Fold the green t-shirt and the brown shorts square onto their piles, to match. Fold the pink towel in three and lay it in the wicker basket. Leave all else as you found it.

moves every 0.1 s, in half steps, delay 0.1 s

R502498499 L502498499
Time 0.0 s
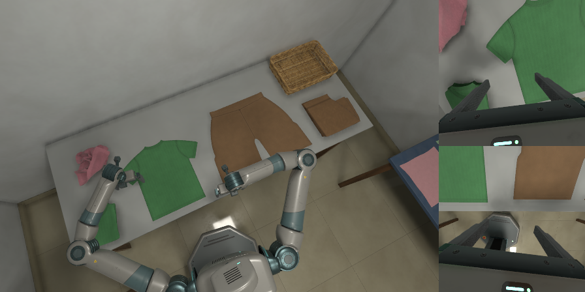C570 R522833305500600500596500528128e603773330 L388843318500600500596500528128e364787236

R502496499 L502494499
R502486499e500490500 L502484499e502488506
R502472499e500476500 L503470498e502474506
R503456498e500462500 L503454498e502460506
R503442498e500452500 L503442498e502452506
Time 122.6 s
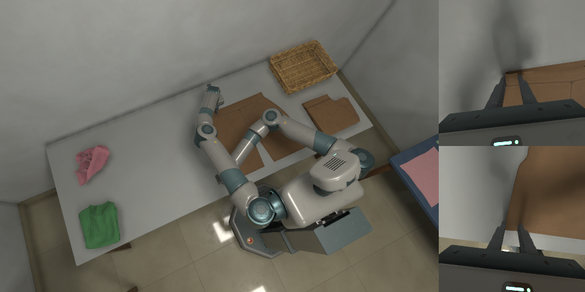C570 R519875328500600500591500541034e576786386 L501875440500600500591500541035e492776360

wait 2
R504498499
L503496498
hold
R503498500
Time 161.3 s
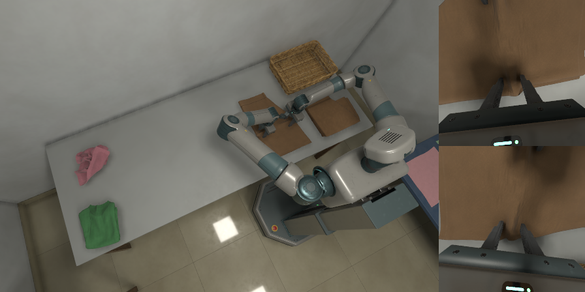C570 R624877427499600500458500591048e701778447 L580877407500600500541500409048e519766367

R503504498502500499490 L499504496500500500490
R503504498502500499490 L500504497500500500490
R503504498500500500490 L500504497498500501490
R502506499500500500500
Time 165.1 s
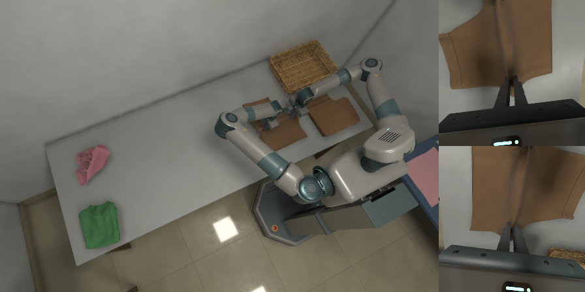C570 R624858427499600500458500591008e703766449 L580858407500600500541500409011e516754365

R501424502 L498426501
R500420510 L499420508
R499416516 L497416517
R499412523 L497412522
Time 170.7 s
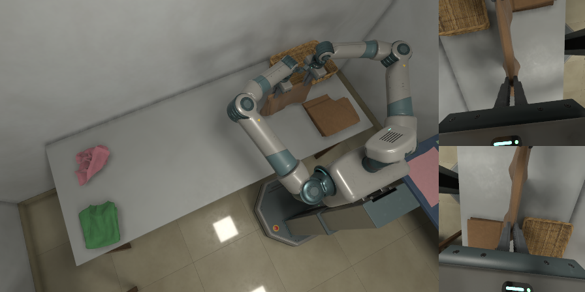C570 R633804452500600500460500592008e720736446 L588804433501600500540500408010e533723370

B468451475
B465447473
B464446473
B465447473
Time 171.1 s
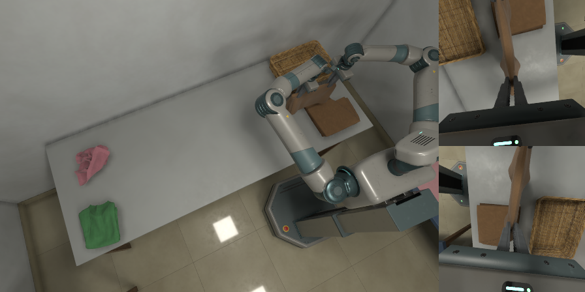C570 R674803449499600500467500594008e763736435 L628803433500600500532500405010e570723375

B468451475
B472457478
B478465482
B484475487
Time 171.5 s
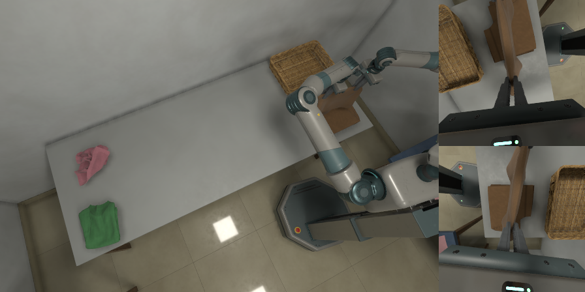C570 R708803444499600500474500597008e793736424 L661803431499600500525500403010e597723378

B491487493
hold
hold
hold
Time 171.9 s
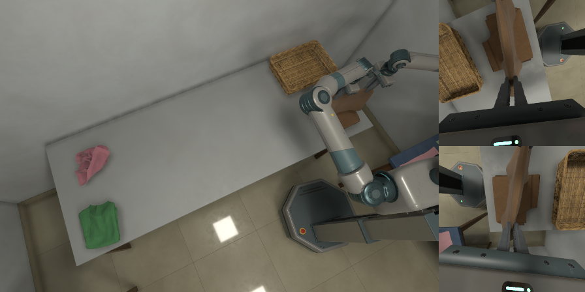C570 R716803442499600500476500597008e798736422 L669804430500600500524500403010e602723377

hold
hold
hold
hold
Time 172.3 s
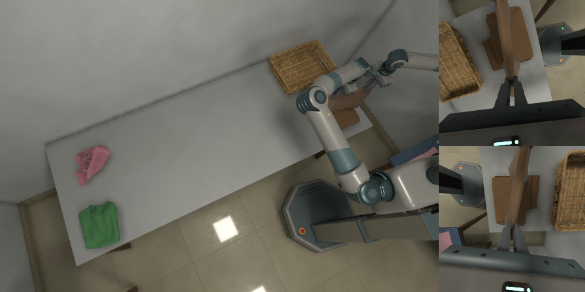C570 R716803442499600500476500597008e799736422 L668803430500600500524500403010e602723378

hold
hold
hold
hold
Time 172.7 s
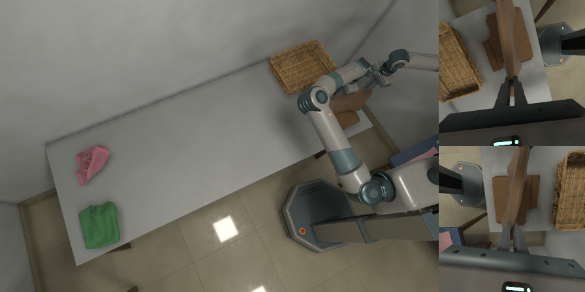C570 R716803442499600500475500597008e799736422 L668804430500600500524500403010e602723378

L502496496
hold
hold
hold
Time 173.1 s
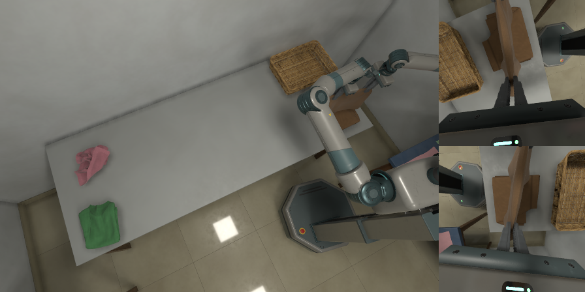C570 R716803442499600500475500597008e799736422 L668804430500600500524500403010e602723378

hold
hold
hold
hold
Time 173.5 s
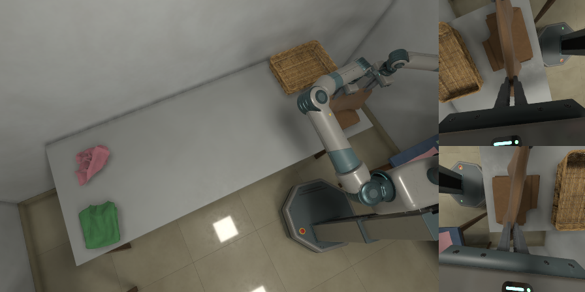C570 R716803442499600500475500597008e799736422 L668804430500600500524500403010e602723378

hold
hold
hold
hold
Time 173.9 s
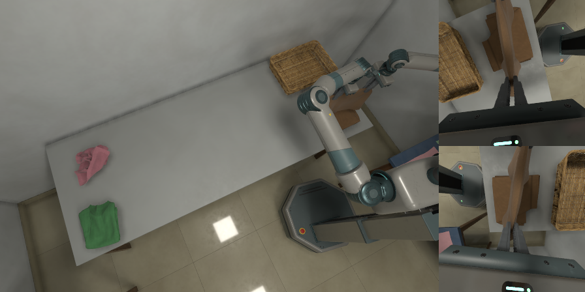C570 R716803442499600500475500597008e799736422 L668804430500600500524500403010e602723378

hold
hold
hold
hold
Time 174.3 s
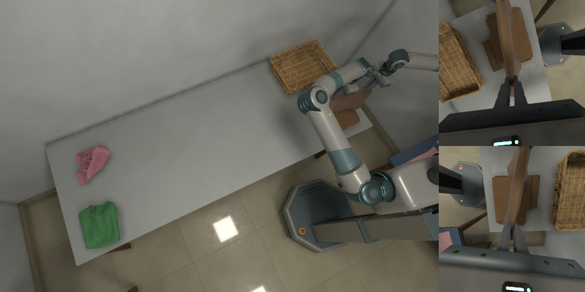C570 R716803442499600500475500597008e799736422 L668804430500600500524500403010e602723378

hold
hold
hold
hold
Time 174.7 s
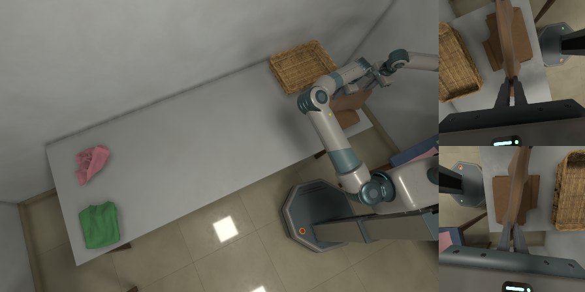C570 R716803442499600500475500597008e799736422 L668804430500600500524500403010e602723378

hold
hold
hold
hold
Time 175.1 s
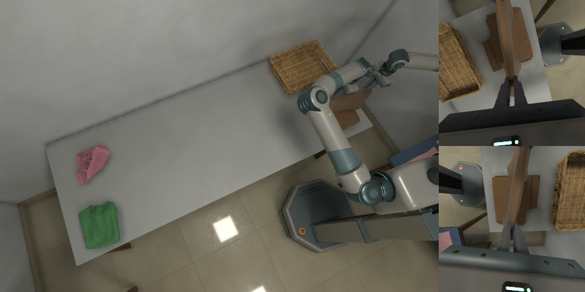C570 R716803442499600500475500597008e799736422 L668804430500600500524500403010e602723378

hold
R496498525503496500500 L496498518503496500500
R492498553504492502500 L492498540504492502500
R488498575506490501500 L493498558506490501500
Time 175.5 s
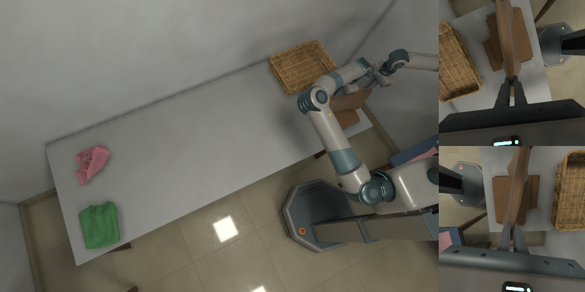C570 R715803444499600500474499597008e798737422 L668803432500600501525501403010e603724378

R488498581506490501500 L493498565506490501500
R488496581507490500500 L493498565507488502500
R488496581508490501500e463504507 L492496563507488502500e533508521
R488496581508490501500e460502507 L492496560507488502500e535506521
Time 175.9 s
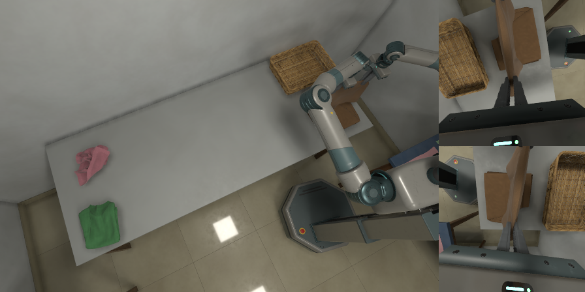C570 R713804456499600502469498595008e794738423 L667804442499600503530503405010e606725381

R489496580508490501500 L492494560508490501500e534508520
R487496569508492501500 L490498554507492502500e530512517
R487500559508494501500 L488500548507492502500
R484500552507494502500 L486500542507494502500
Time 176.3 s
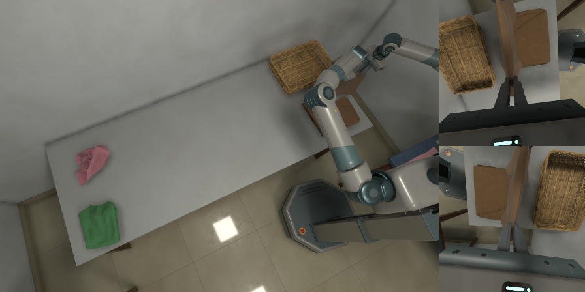C570 R711803471497600506463494593008e786739425 L666804454498600506537507407010e613726384

R484500549507494502500 L486500538507494502500
R484500546507494502500 L486500538507494502500
R484500546507496502500 L486500538507494502500
R486500548507496502500 L487502539507496502500
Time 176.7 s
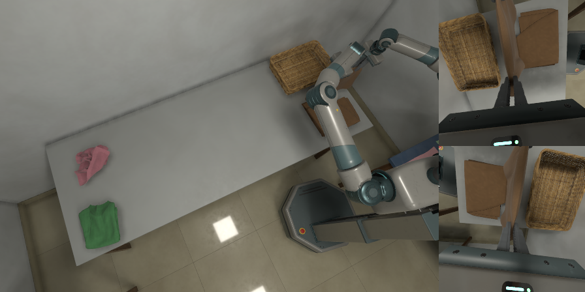C570 R708804480496600509460490591008e781740426 L664804461496599510540510409010e615728386

R486502545507496502500 L487502537507496502500
R489504535510496503500 L489504528508496504500
R489508523510498503500 L490506520508498504500
R492508513511500505500 L492510513509500506500e511502505
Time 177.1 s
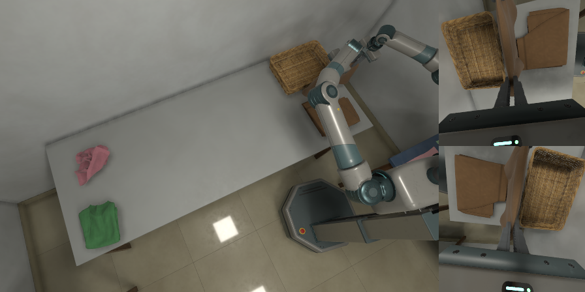C570 R706805487494599512458487590008e777741426 L662805467495599513542513410010e617730387

R494512509510500503500 L496512508508500504500e508504504
R500518503510500503500 L498518501508500504500
R502526496508500504500 L501524494508500504500
R505532489508500504500e524516499 L502532489508500504500
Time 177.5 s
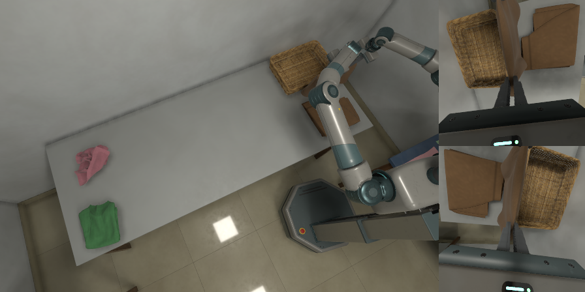C570 R705808490492598518458481589008e780744426 L661808469492598518542519411010e617730387

R505534486508500504500 L505534486508500504500
R509534481511500505500 L506536481510500503500
R509536476511500505500 L508536477511500505500
R511538472512500506500 L509536471511500505500
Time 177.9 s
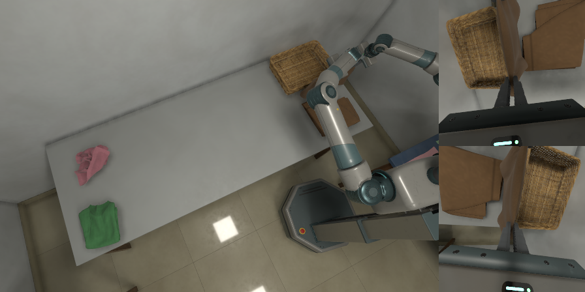C570 R706814488490597523459475588008e786746426 L662814467490597523541525412010e615731387

R513538471511500505500 L512536469511500505500
R515536467512500506500 L514536465512500506500
R516534464512500506500 L516536464512500506500e500502500
R518532460512500506500 L516534461512500506500
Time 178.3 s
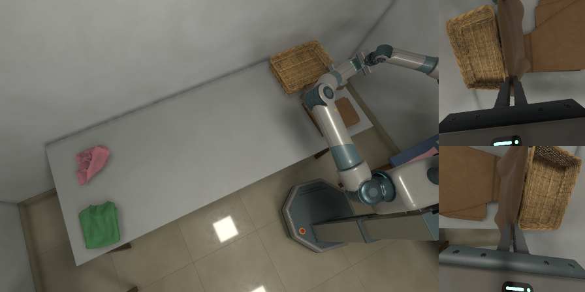C570 R708821483487595529460468586008e795750425 L664821462487595529540532414010e613732386

R519532459512500506500 L516532458512500506500
R520528456512500506500e546516488 L517528455512500506500
R518524454512500506500 L518524454512500506500
R520520453511500505500 L519520451511500505500
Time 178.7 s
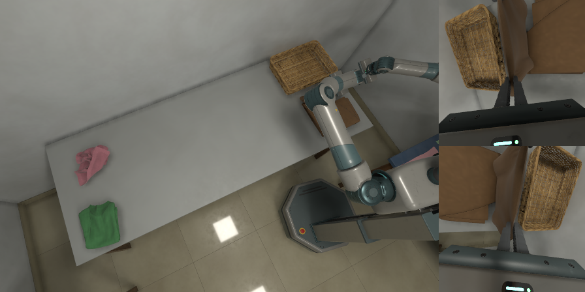C570 R711827476483592536461460583008e803753423 L667827456483592536539540417010e614731386

R522520452511500505500 L520520450511500505500
R522518449511500505500 L522518449511500505500
R522518449511500505500 L522518449511500505500
R522516449511500505500 L521518447509500506500e522504509
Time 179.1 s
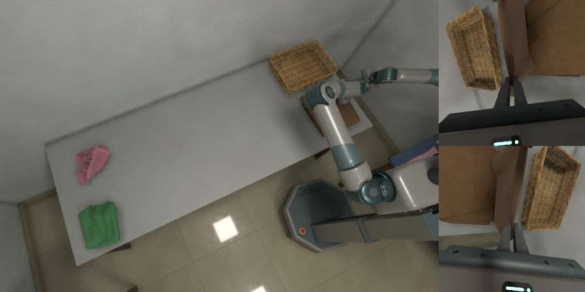C570 R715831468480589542463454580008e810756420 L671830448481589542538546420010e615732387

R522516449511500505500 L521518447509500506500
R523520446511500505500 L521520447509500506500
R524526448511500505500 L523524446511500505500
R524530448511500505500e533530484 L521528447511500505500
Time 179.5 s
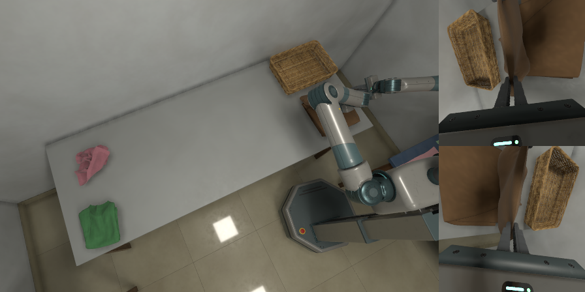C570 R719834460478585547464448577008e817760417 L675834439478585547536552423010e619733389

R520530450511500505500e527526485 L519530449511500505500
R514518465e517520490 L513520463
Re506514495 L506510478
R501500492
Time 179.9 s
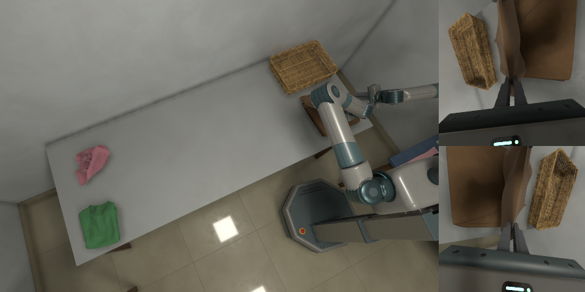C570 R722839453476582552465443574008e821764415 L678839432477582552535557426010e623737391

hold
hold
hold
hold
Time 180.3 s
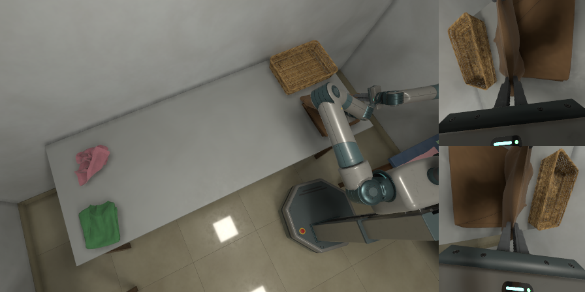C570 R722839452476582552465443575008e821764415 L678839432477582552535557426010e623737391

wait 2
R507512482504500502500 L506510481504500502500
R514524465508500504500 L514524465508500504500
R522536452511500505500 L520536450511500505500
R522538449512500506500 L522538449512498506500e550542520
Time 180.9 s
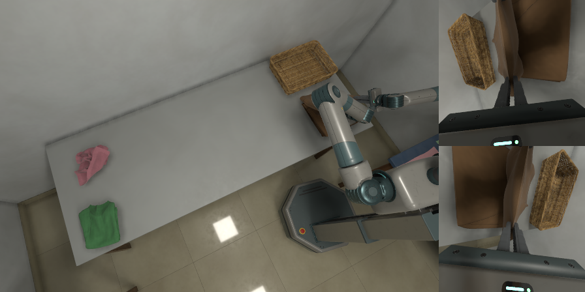C570 R724842449475581553466441573008e823766414 L679842429476581554534559427010e625739392

R522540452511500505500 L520540450512498506500
R518540454511500505500 L518540454512500506500
R517540455511500505500 L517542455511500505500
R517540455511500505500e516546478 L517542455509500506500
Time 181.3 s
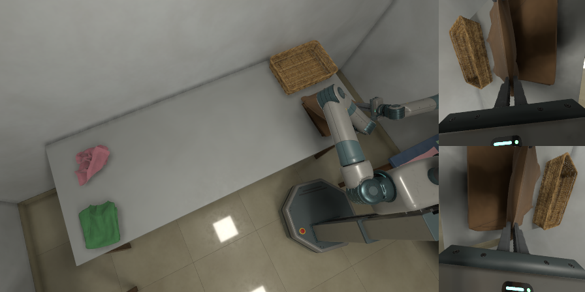C570 R728850441472576559468435569008e828777409 L683850420473575560532566432010e635749396

R516538458511500505500e515542479 L516538458509500506500
R516534461511500505500 L516534461508500504500
R516532464510500503500 L516532464508500504500
R512530466508500504500 L512530466508500504500
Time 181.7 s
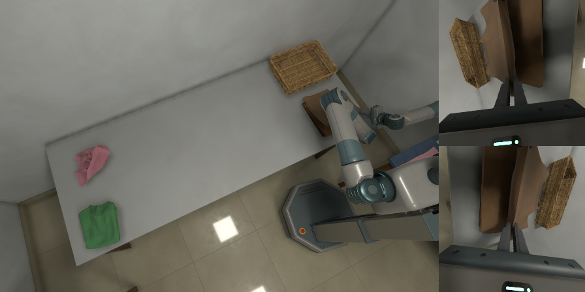C570 R731856434470571563470430565008e830784405 L686856414471571563530570435010e643758397

R510528470508500504500 L510530470508500504500
R509526476 L509526476507500502500
R507524480507500502500 L507524480507500502500
R505522484507500502500 L506522481
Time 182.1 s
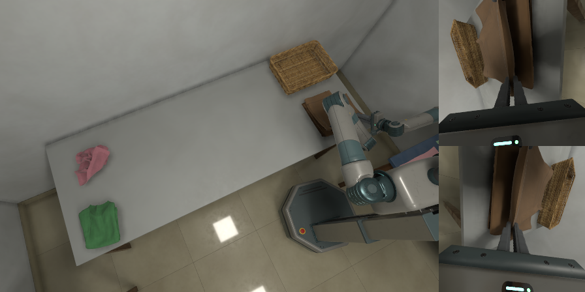C570 R732861430469568566471427562008e832789402 L688861410469568566529573438010e649766397

R503516488
L501506492
hold
hold
